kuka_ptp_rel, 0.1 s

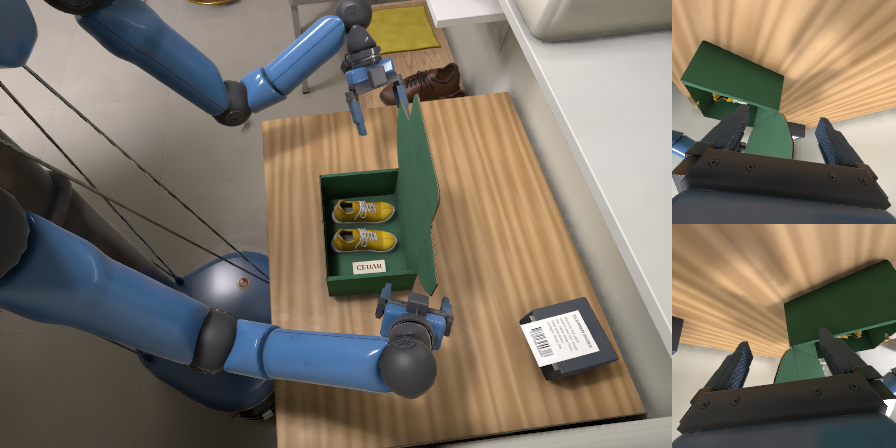R joints 13 20 93 45 -103 -71, 583 -178 113, 22 65 -73, -95 31 -1, 94. L joints 18 19 102 46 -110 -66, 560 215 149, 25 -63 -73, 93 37 0, 94. Torso joints 708. Base. Camera 460 -423 868, -2 48 -88, 100 -4 -4

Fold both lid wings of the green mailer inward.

R: PTP_REL {A1 0.00, A2 0.04, A3 -0.05, A4 -0.01, A5 0.00, A6 0.00}
L: PTP_REL {A1 -0.02, A2 0.05, A3 -0.01, A4 0.01, A5 -0.03, A6 0.06}
SET_torso({t1 9.9})
